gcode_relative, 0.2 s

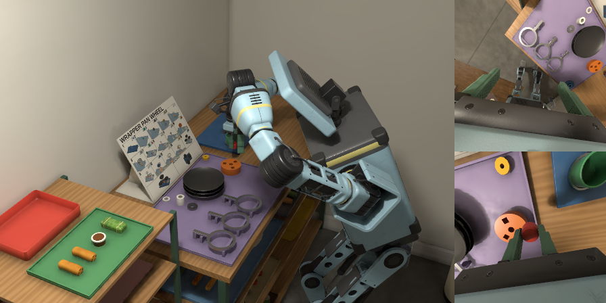R 399 -443 930, 0 1 -100, -51 -86 0, 30. L 425 76 1266, 0 0 -100, 0 -100 0, 110. Base. Camera 573 1596 2193, -6 -84 -54, -100 7 0

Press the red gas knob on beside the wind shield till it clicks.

T1 G91 G1 X-17.6 Y-42.6 Z-1.0 A0.2 B-0.2 C0.1 S20.1
